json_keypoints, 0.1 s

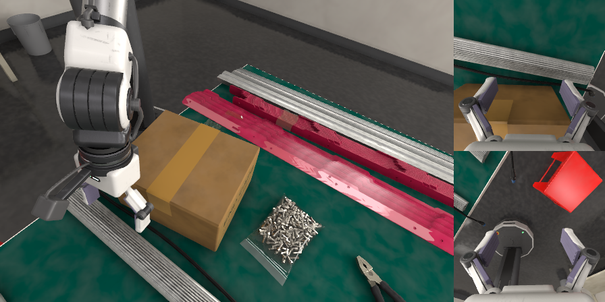R 679 -248 999, 0 0 -100, 0 -100 0, 96. L 755 132 853, 17 -12 -98, -57 -82 0, 96. Camera 970 254 1262, -62 17 -76, 17 98 9
{"right": {"points": [679.5, -248.3, 1118.7, 679.3, -190.4, 998.7, 679.3, -306.4, 998.8]}, "left": {"points": [734.4, 146.6, 970.4, 721.9, 84.5, 853.1, 787.9, 179.9, 853.0]}}

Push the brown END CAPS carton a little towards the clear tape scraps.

{"right": {"points": [679.8, -248.2, 1118.4, 679.7, -190.3, 998.3, 679.7, -306.3, 998.4]}, "left": {"points": [734.6, 147.0, 970.4, 722.2, 84.8, 853.1, 788.2, 180.2, 853.0]}}
